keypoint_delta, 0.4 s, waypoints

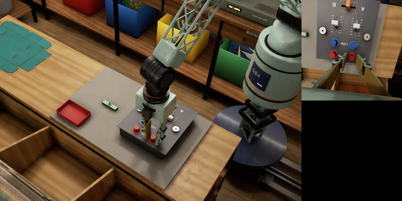R 48 1054 749, 0 100 0, 82 0 -57, 40. Base. Camera 1154, 3 75 66, 100 -4 0

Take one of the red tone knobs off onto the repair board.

R501499501532501477466500522 B500500500
